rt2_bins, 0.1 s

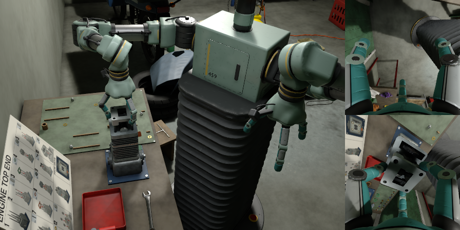R 409 -197 257, 0 0 -100, -78 62 0, 79, tips 0 -44 146, 42 25 147, -43 26 147. L 339 301 386, 0 0 -100, 0 -100 0, 142, tips 0 82 147, 71 -41 147, -71 -41 147. Base. Camera 993 471 971, -61 -47 -63, -63 77 3

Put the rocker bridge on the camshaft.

0 128 128 127 128 128 128 140 128 128 128 129 129 129 126 128 129 128 128 128 128 128 128 0 128 128 128 128 128 128 128 128 128 128 128 128
